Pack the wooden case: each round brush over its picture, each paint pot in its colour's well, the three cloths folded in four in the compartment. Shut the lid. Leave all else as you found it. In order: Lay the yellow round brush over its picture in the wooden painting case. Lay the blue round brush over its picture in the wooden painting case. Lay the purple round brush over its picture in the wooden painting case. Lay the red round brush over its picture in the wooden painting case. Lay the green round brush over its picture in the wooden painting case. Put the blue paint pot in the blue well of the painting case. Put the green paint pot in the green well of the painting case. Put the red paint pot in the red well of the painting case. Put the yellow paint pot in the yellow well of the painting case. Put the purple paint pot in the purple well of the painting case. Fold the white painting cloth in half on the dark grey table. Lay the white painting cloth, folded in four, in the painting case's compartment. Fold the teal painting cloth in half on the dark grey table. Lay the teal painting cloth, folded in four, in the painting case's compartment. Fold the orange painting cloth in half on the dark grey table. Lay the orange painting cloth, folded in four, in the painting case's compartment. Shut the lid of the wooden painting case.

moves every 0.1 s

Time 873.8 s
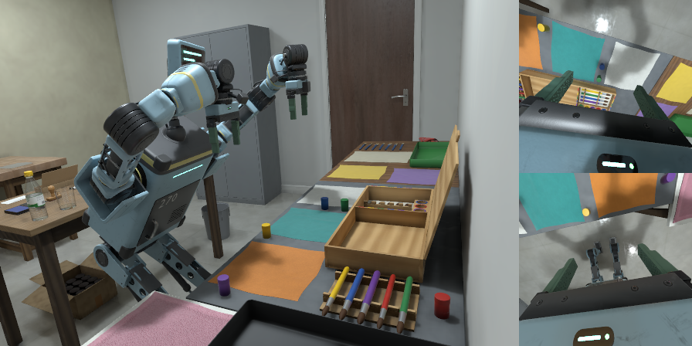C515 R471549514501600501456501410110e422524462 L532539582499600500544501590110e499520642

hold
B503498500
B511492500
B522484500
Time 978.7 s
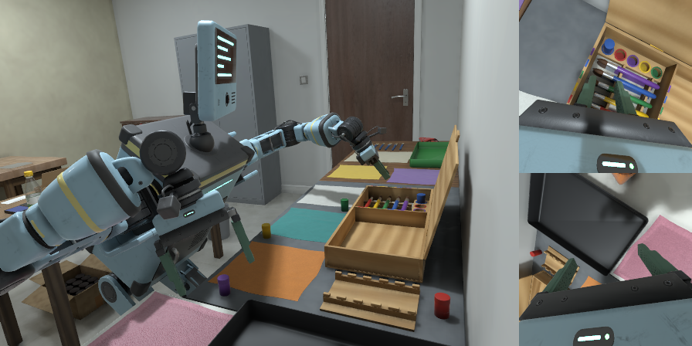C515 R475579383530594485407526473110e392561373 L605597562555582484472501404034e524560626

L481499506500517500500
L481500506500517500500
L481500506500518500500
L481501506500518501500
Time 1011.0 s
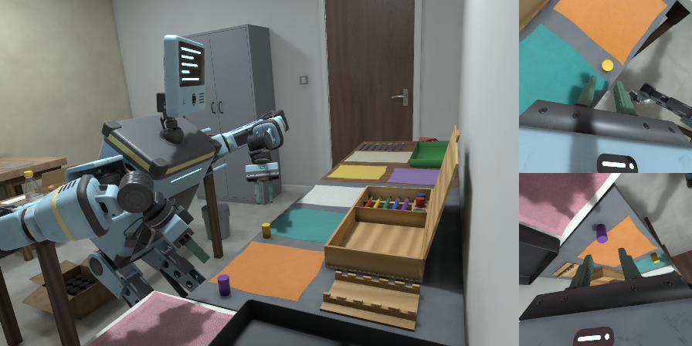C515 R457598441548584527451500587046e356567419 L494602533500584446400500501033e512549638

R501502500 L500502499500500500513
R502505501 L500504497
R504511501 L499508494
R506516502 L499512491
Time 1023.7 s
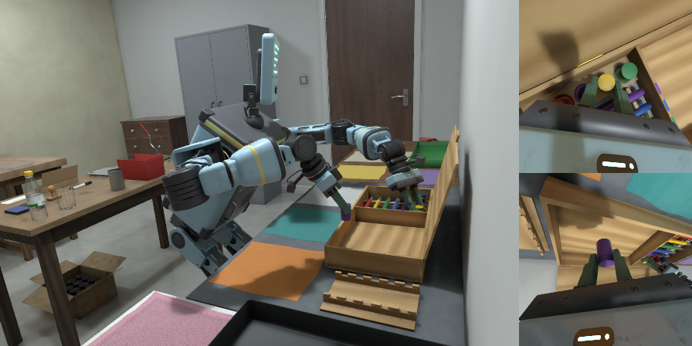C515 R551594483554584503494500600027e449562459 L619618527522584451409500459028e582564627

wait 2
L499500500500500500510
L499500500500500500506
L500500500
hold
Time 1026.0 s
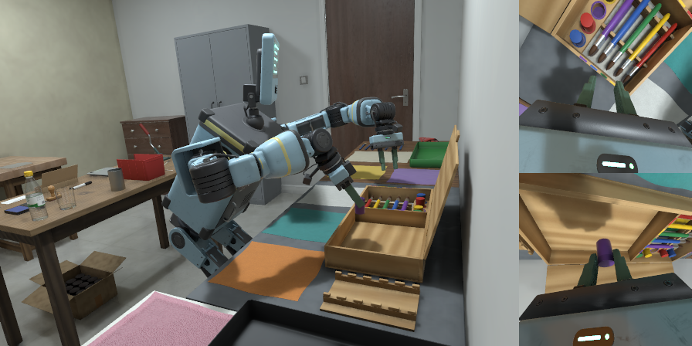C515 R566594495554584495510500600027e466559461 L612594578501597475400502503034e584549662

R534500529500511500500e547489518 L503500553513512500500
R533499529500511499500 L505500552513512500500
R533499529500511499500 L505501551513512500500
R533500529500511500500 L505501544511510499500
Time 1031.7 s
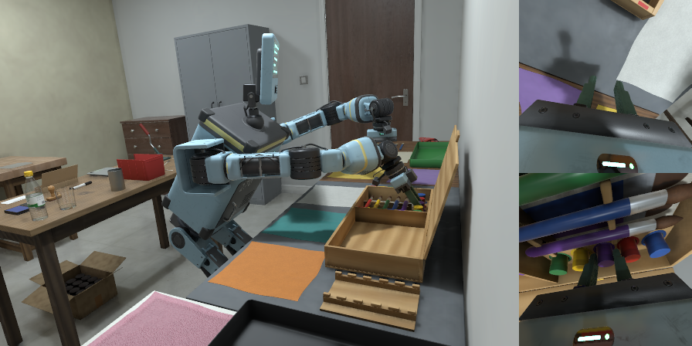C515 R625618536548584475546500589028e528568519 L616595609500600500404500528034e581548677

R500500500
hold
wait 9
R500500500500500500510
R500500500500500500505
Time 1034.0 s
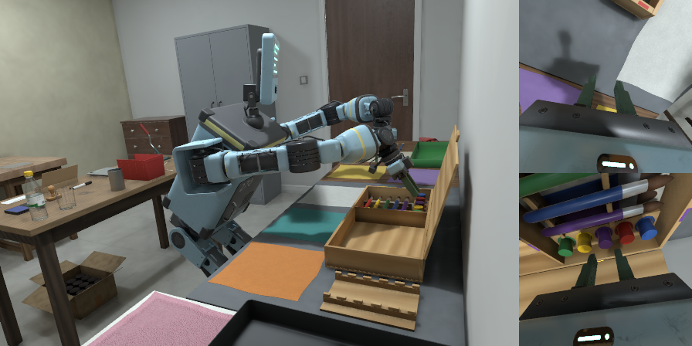C515 R622604537548584475546500589032e527561516 L617595609500600500404500528034e581548677

R486471496500492503500
R487485494501486505500
R487493493501483506500
R486494491501483506500
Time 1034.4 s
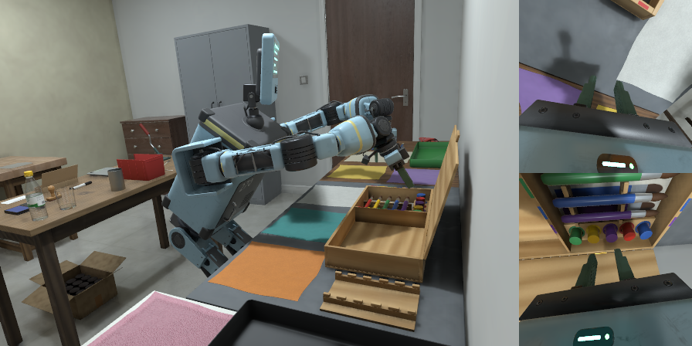C515 R616597535546588486526502597032e523556507 L617595609500600500404500528034e581549677

R485494490501483506500
R484496490501483506500
R483497489501483507500
R483498488501484507500
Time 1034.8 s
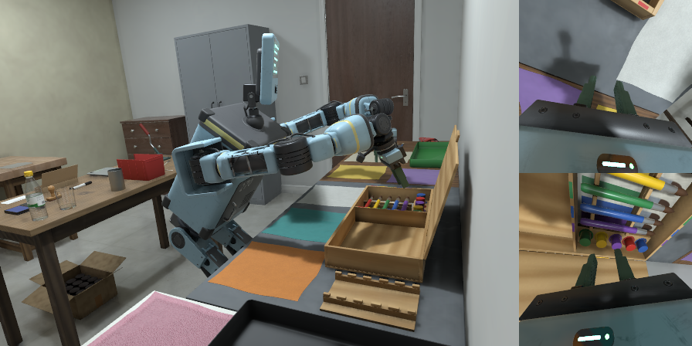C515 R608595530540592499500501600032e518556499 L617595609500600500404500528034e581549677

R485499489500484507500
R487500491498484507500
R488500492497484507500
R488501491496484507500
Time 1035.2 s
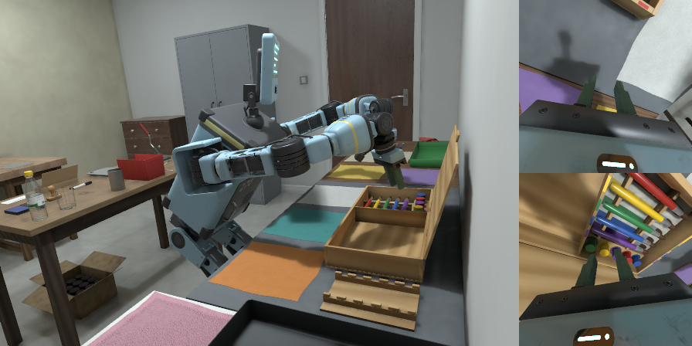C515 R602595526529595505475503597032e516557495 L617595609500600500404500528034e581548677

R487501490496484507500
R487501490496484507500
R488502490496484506500
R487502490496484507500
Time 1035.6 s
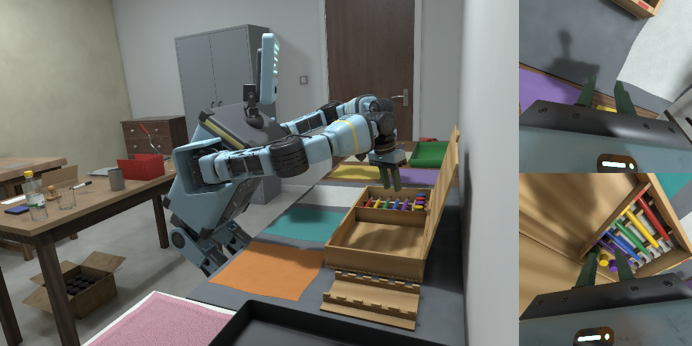C515 R596596522518598505452504587032e515556494 L616595609500600500404500528034e581548677

R487502489496484507500
R488502490496484507500
R487502490496484507500
R487501490496485507500
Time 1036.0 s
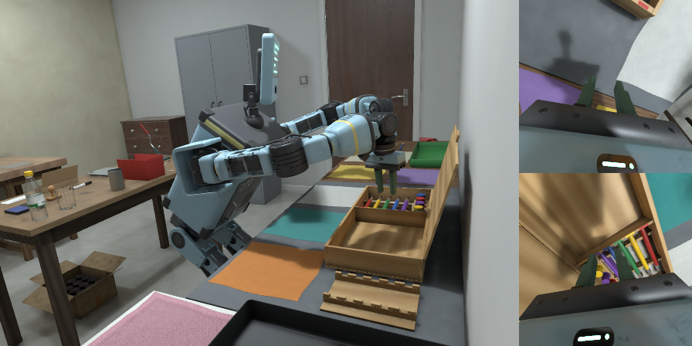C515 R590597518507600503431503573032e514556493 L617595609500600500404500528034e581548677

R490501490497487505500
R492501493498490504500
R494501495498493503500
R497500497499496502500
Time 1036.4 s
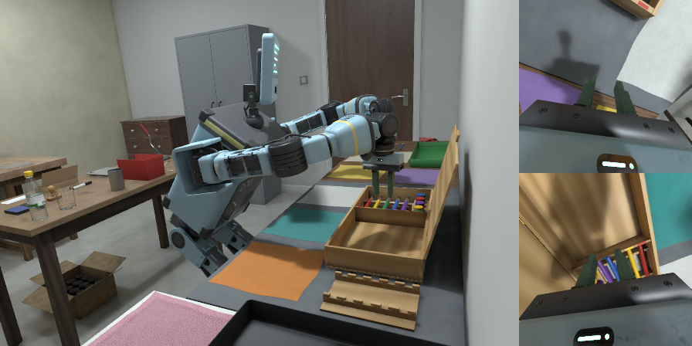C515 R587597515501600500422501562032e514556493 L616595609500600500404500528034e581548677

R499500499
hold
hold
B499501500
B495505500
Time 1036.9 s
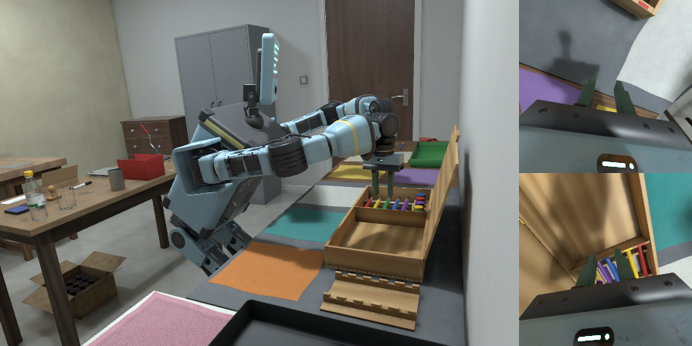C515 R587597515500600500422500562032e514556493 L616595609500600500404500528034e581548677

B490511500
B486517500
B481521500
B477526499
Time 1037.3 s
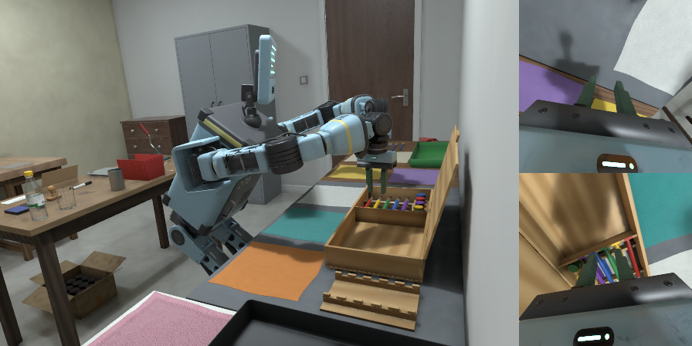C515 R584597525500600500422500562032e512556502 L614595619500600500404500528034e579548686

B474529499
B471532500
B469534500
B468536499
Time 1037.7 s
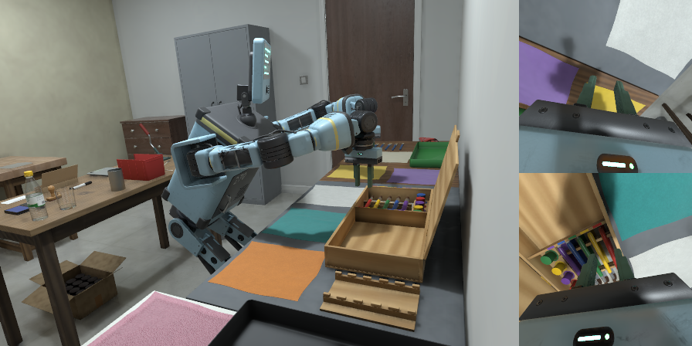C515 R579597541500600500422500562032e506556520 L609595635500600500404500528034e574548704

B468536499
R500500500 B469534500
B471533500
B473531499
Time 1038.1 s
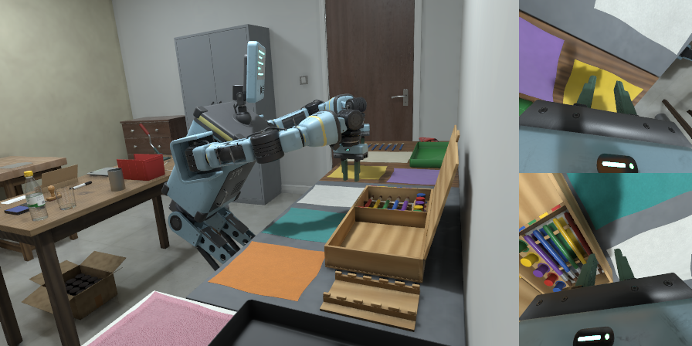C515 R573597563500600500422500562032e501556539 L603595657501600500404500528034e569548724

B476527499
B479523500
B483519500
B487514500
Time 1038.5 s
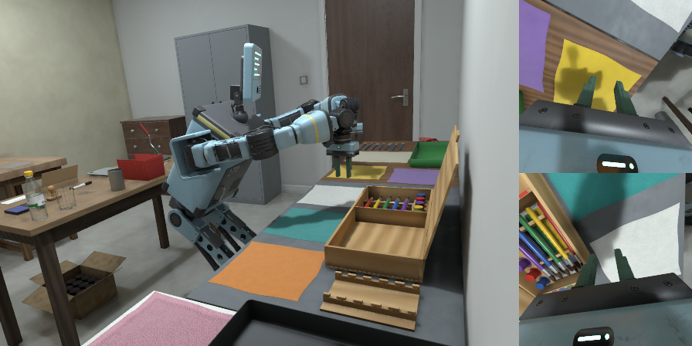C515 R569597576500600500422500563032e497556553 L599595670501600500404500528034e565548737

B492508500
hold
hold
hold
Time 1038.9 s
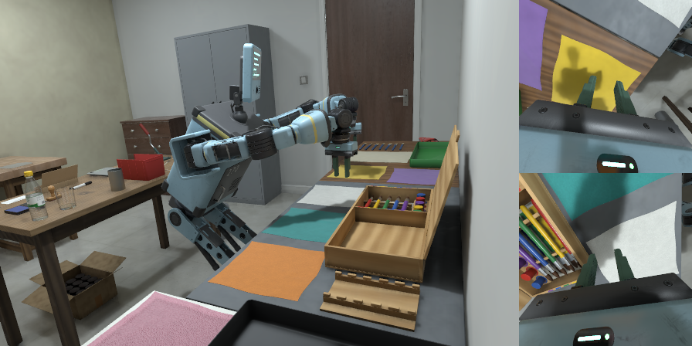C515 R569597577500600500422500563032e496556556 L599595671500600500404500528034e564548740

hold
hold
hold
hold
R501502500500500500504 L500501495500500500503
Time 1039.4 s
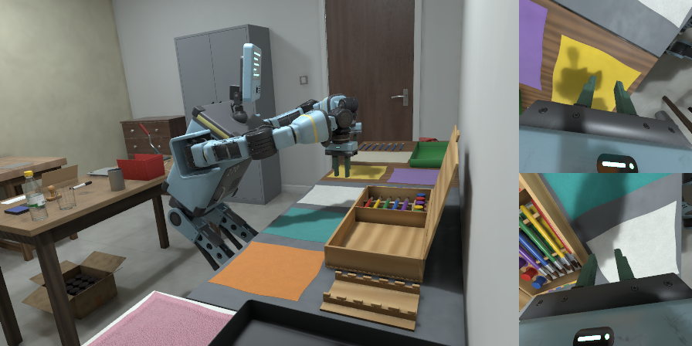C515 R569597577500600500422500563032e496556556 L599595671500600500404500528034e564548740

R502504500 L501502489
R505507499 L502504478500499500500
R507510498500501500500 L502505468500498500500
R509514498 L503507460500498500500
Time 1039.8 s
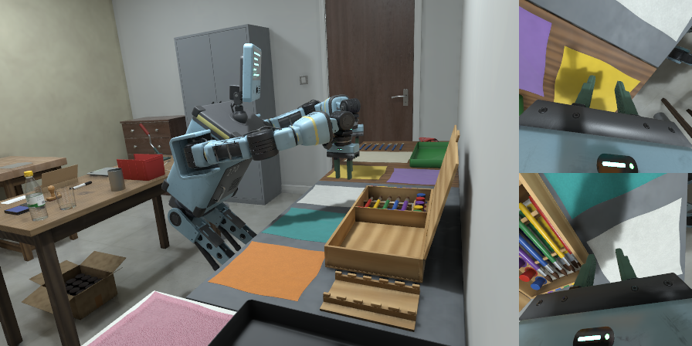C515 R571599577500600500422500563036e497557557 L599596664500600500404500527037e566549732

R509516499500501500500 L503508455500498500500
R509516499 L503508453500498500500
R507516499500501500500 L503508454500497500500
R506517499 L503511455
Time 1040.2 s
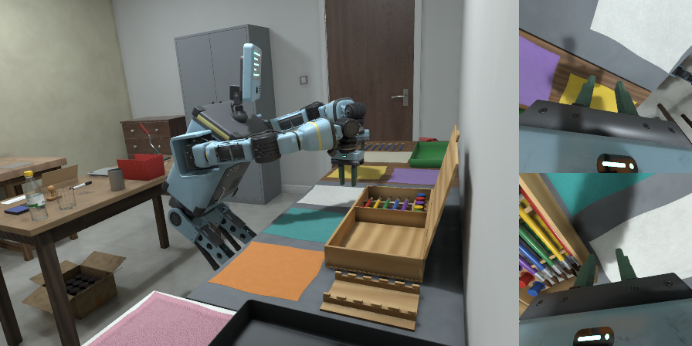C515 R575607576500600500423500564036e500561560 L600599642500600501403500523037e567550712

R505518499 L503517457499498499500
R504518498 L503525463499498499500
R503518499 L502532470
R503515500 L501532480500500500500e497514477
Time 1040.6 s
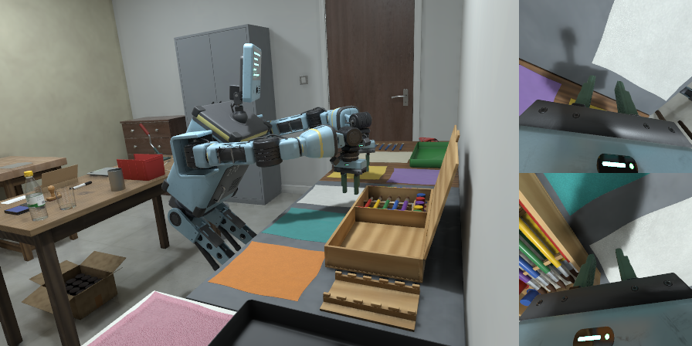C515 R576614576500600500423500564036e501565561 L600608627500600500402500521037e565556694

R502511500 L501527489
R501507499 L501518495
R501504499 L500512497
L500506498
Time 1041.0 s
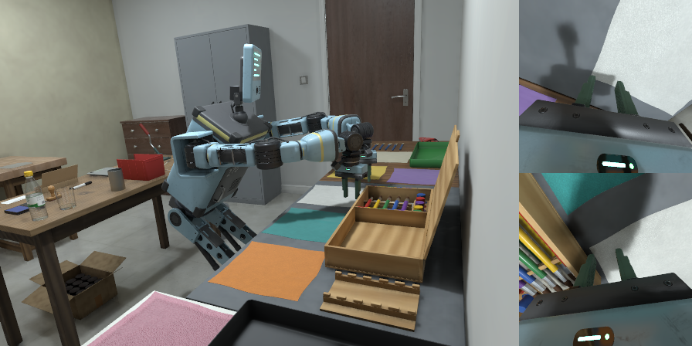C515 R577619575500600500423500564036e501567562 L600619622500600500402500521037e565560690

hold
hold
hold
R500502500 L500501500
R501504500 L500504500
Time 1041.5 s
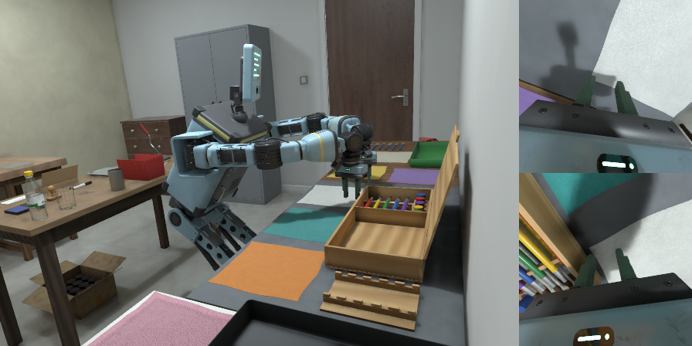C515 R577619575500600500423500564036e501567561 L600620622500600500402500521037e564561690

R501507500 L500507500
R501508500 L501509500
R501509500 L501509500
R501509500 L500509500
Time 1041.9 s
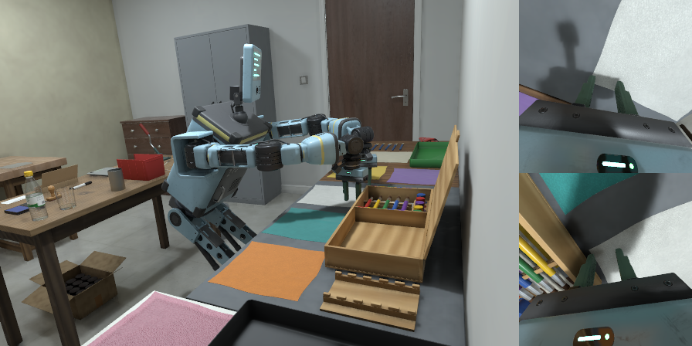C515 R578622575500600500423500564036e501569562 L600623622500600500402500521037e565563690

R500507500 L500507500
R500504500 L500504501
hold
hold
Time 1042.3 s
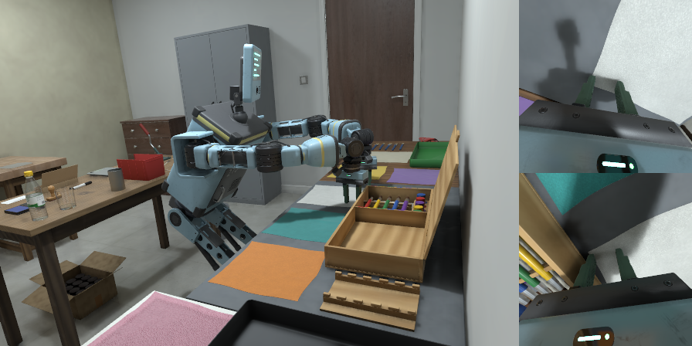C515 R578625575500600500423500564036e502570562 L600625622500600500402500521037e565564690

hold
R500501500 L500501500
R500502500 L500502500
R500503500 L500503500
R500503500 L500504500
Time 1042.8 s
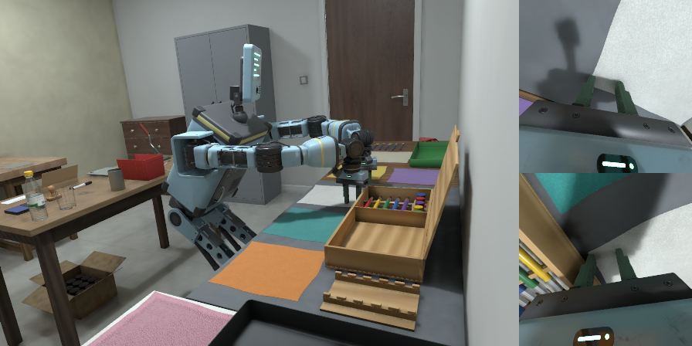C515 R578625575500600500423500564036e502570562 L600626622500600500402500521037e565564690

R500504500 L500504499
R500504500 L500504499
R500503500 L500504500
R500503500
R500504500
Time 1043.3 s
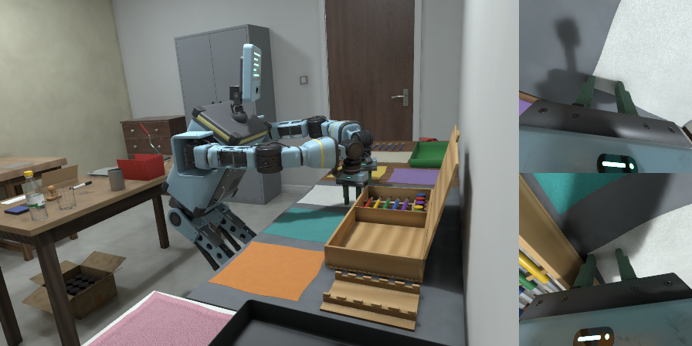C515 R578626575501600500423500564037e502571562 L600627622500600500402500521036e565565690

hold
hold
R500504500500500501497 L500504500500500500497
L500504499
R501504500500500501497 L501504499500500500497
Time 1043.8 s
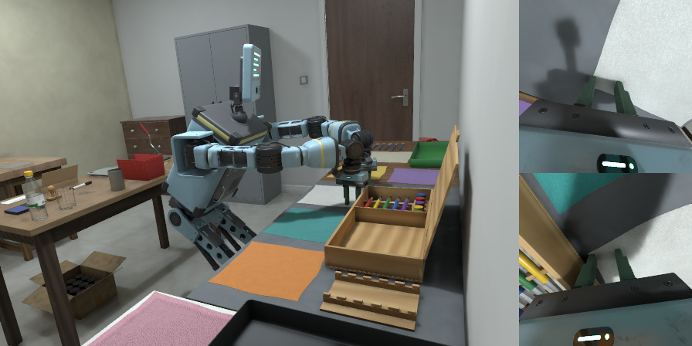C515 R578626576500600500423500564034e502571563 L600627622500600500402500521034e565565690

R501504500500500500497
R500504501500500500497 L501504500500500500497
hold
R500504500500500501497 L500504500500500499497
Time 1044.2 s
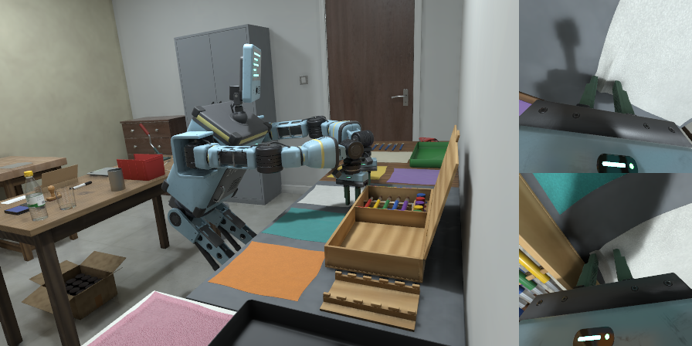C515 R578626576500600500423501564026e502571563 L600627622500600500402500521026e565565690

hold
R500504500501500500497 L501504500500500500497
hold
R500504500500500501497 L501504500500500500497
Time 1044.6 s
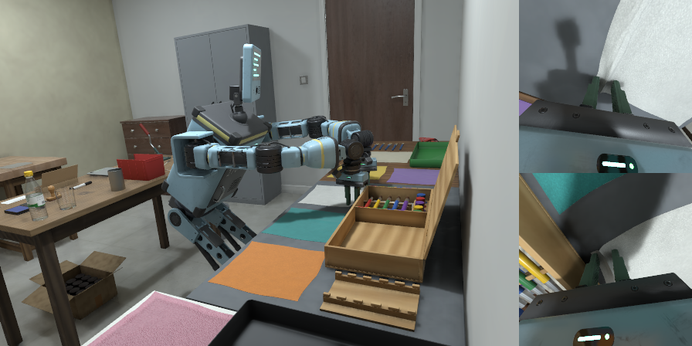C515 R578626576501600500424500564021e502571562 L600627622500600500402500521020e565565690

hold
R500504500500500501497 L501505500500500500497
hold
R500504500500500500497 L501504500500500500497
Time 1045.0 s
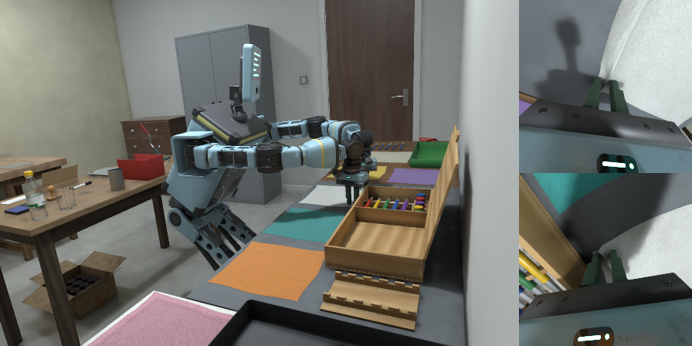C515 R578626576500600500424500564015e502571563 L600627622500600500402500521014e565565690

hold
R500504499500500501497 L501504501500500500497
hold
R500505499500500500497 L501504501500500500497
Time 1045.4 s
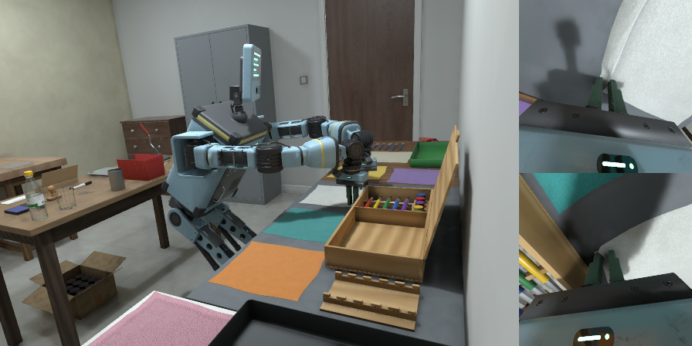C515 R578626576500600500424500564009e502571563 L600627622500600499402500521008e565565690

hold
R500504499500500501497 L501504500501500500497
hold
R500504500500500501497
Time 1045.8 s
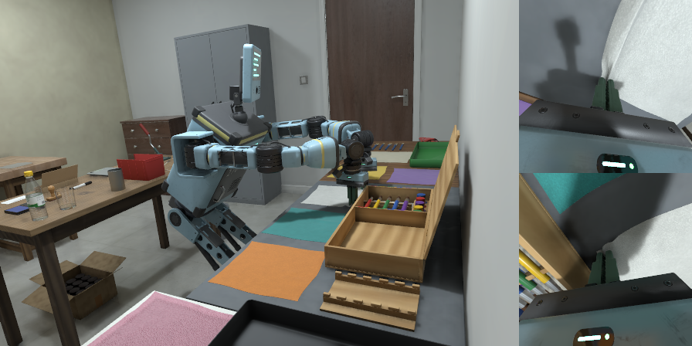C515 R578626576500600500424500564004e502571563 L600627622500600500402500521003e565565690

hold
hold
L500505500500500500500
hold
R501505501500500500507 L500504499
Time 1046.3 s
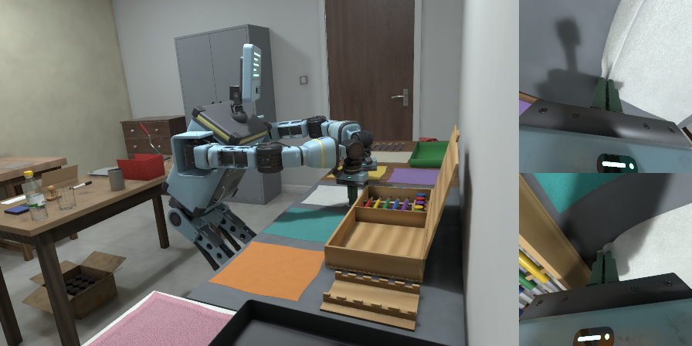C515 R578626576500600500424500565002e502571563 L600627622500600500402500521003e565565690

hold
R501504501 L500504499
hold
L500505499
hold
L500504499
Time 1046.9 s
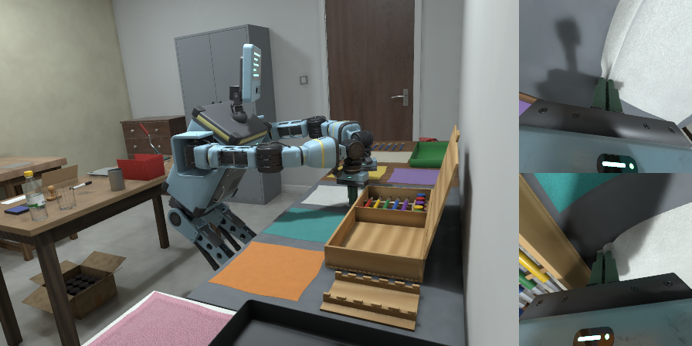C515 R578626576500600500424500565002e502571563 L600627621500600500402500521003e565565689

hold
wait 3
R499502501500500500504 L500502500500500500497
R498499502 L498499500
R497494502 L496494501
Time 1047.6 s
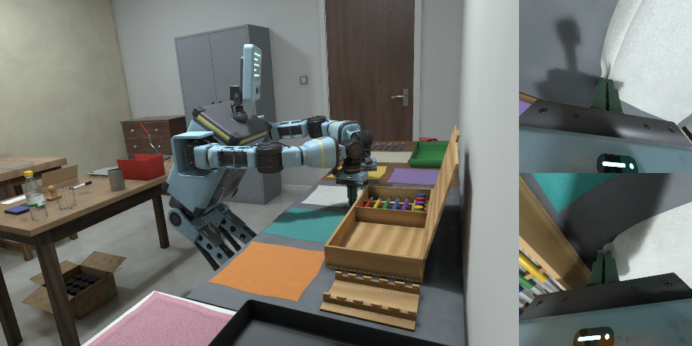C515 R578626576500600500424500565002e502571563 L600626621500600500402500521002e565564690

R495488503 L494488503500500500504
R491483504 L492483504
R489482504 L490482504
R488483505500500499500 L488484505499500499500
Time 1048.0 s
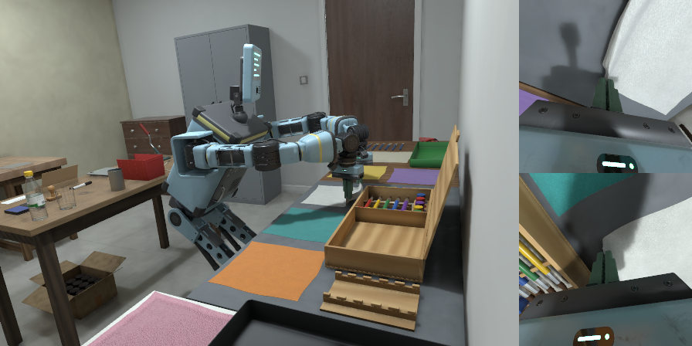C515 R574619578501600500424501565002e499567559 L596619623501600500402501521002e566560694

R488485506499500497500 L487485506498500497500
R487487506497499495500 L486486507497500495500
R485489507497499494500 L485488507497500493500
R484490507497500493500 L485491507497500493500
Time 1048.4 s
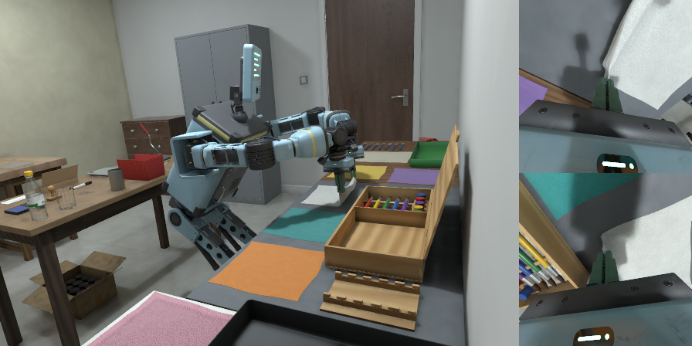C515 R568613581509600495424510564002e494564552 L590614627510599495403510521002e567555703

R484491507497500493500 L484492507497500493500
R483494508498500493500 L483493507497500494500
R483495508497500493500 L483494508497500494500
R483497507497500493500 L483497508497500493500e498489518
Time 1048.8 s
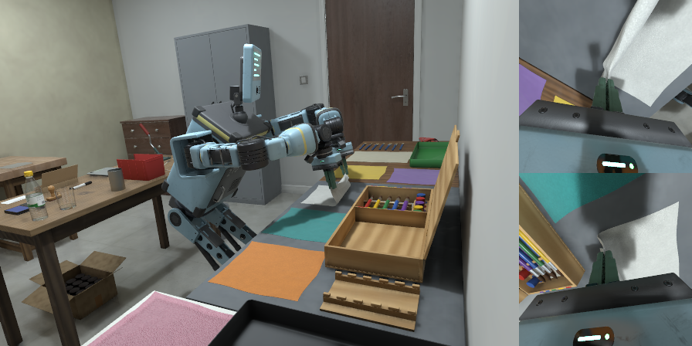C515 R561610585520598490425521563002e488562546 L582611630520598490404521520002e567551712

R482499508497500493500 L483498508497500493500
R482500508497500493500 L482500508497500493500
R483501508497500493500 L482502508497500493500
R483504508497500494500 L483504508497500493500
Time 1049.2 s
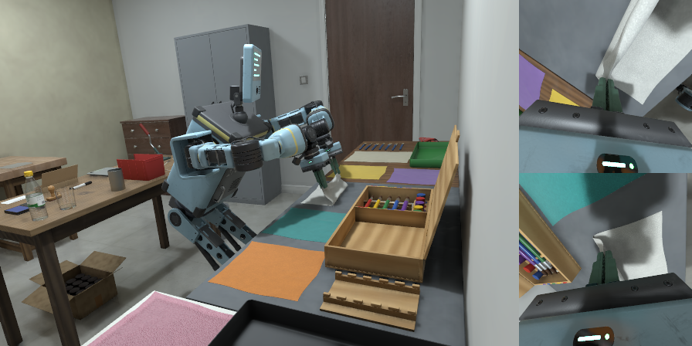C515 R554610588529595486428531562002e483562541 L576611634529595486407531519002e567548718

R483506508497500493500e492498493 L484505508497500493500
R484507507497500493500 L484507507497500493500
R485508507497500493500 L484509507497500493500
R485511507497500493500 L485511507497500493500
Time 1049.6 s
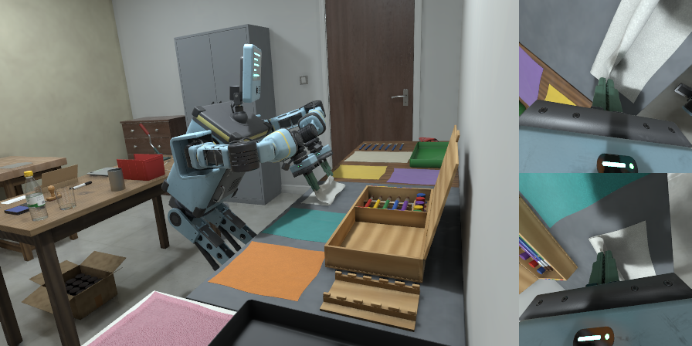C515 R546614592540589481432543560002e481562539 L568614638540589480411544516002e567548721

R486513506497500493500 L487513506497500493500
R488514505497500493500 L487514505497500493500
R489515505497500494500 L488515505497501494500
R491514504 L491514504
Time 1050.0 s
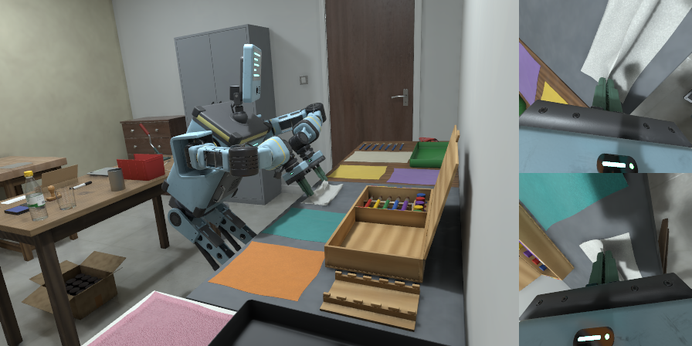C515 R541619595548585477437552558002e480566539 L563620640548584476416552515002e568551720

R494511503499500499500 L494512503499500499500e501504497
R496508502 L496508502
R497506501 L498505501
hold
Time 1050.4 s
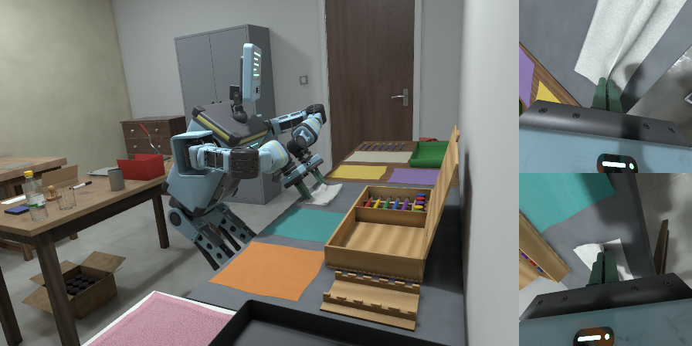C515 R539623596549584476437553557002e481568539 L561624641549584476416553514002e568553720

L500501500
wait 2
R500498500500500500520 L500498500500500500520
R500497500 L500496500
R499495500 L498494501
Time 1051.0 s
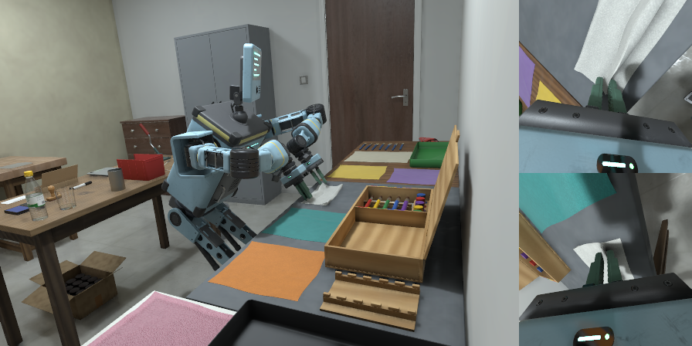C515 R539623596549584476437553557016e481568539 L561623641549584476416553514019e568553720

R497492501 L497492502
R495489502 L495489502
R493487503 L493487503
R494484503 L494484502
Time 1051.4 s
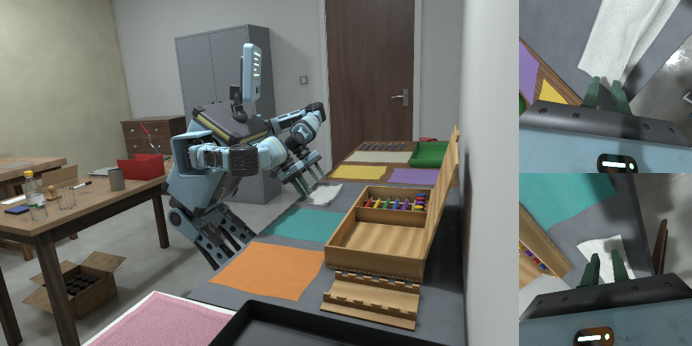C515 R537618597549584476437553557022e480565539 L559619642549584475416553514022e567550721

R495482502 L496482502
R497481501 L497481502
R498481501e498487499 L497481501
R498481501e499485502 L498481500
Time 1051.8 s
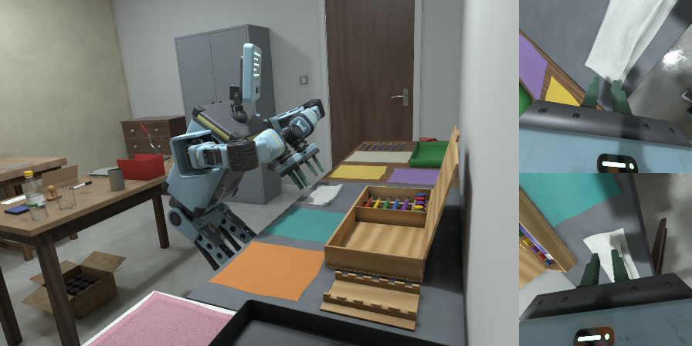C515 R536610597549584476437553557022e480560539 L557610643549584475416553514022e566546723

R498482501 L499482501
R499486501 L499487501e496490502
R500492500 L499492500
R500497499
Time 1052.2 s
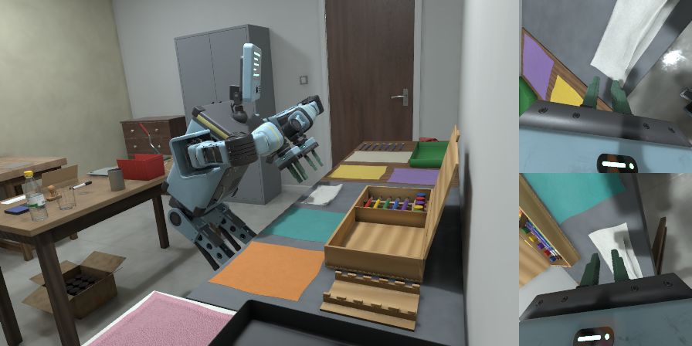C515 R535604598549584476437553557022e479557539 L557605643549584476416553514022e565542724

L500499500
R500500500
hold
hold
R502503500 L502503499
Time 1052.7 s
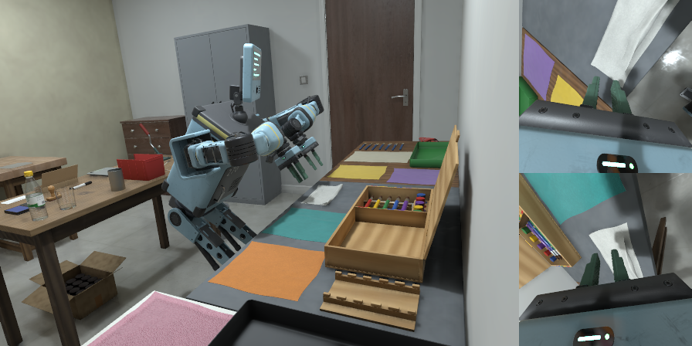C515 R535604598549584476437553557022e479556539 L557604643549584475416553514022e565541724

R505506499 L504506498
R509511497 L507511495
R512515497 L510516493
R514517496 L511518493
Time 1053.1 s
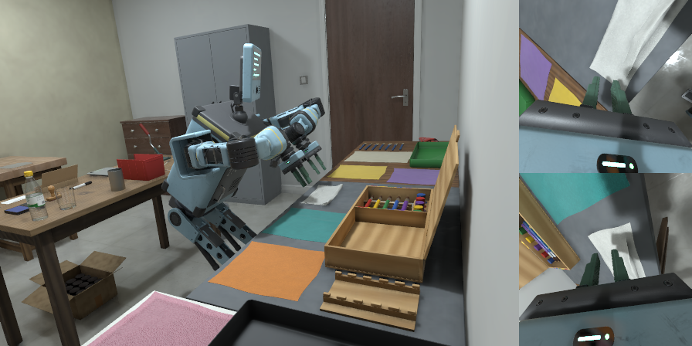C515 R539609596549584476437553557022e480559539 L560610641549584476416553514022e566545722

R514518496 L511518493
R512518497 L510518494
R510519498 L508519495e502508493
R507517498 L505517497e502507495
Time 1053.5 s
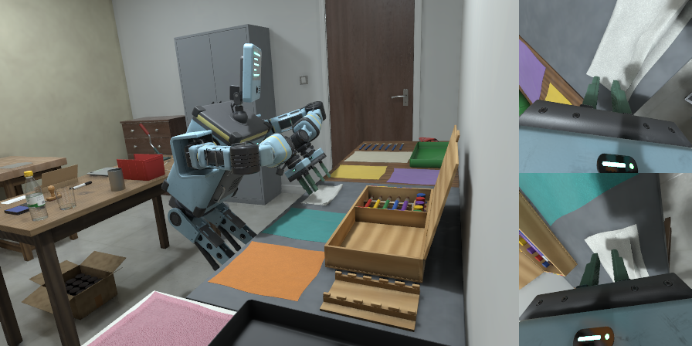C515 R544617595549584476437553557022e481565540 L564618638549584476416553514022e567549720

R503514499 L502513498
R500509500 L501509500
R500506501 L500506500
hold
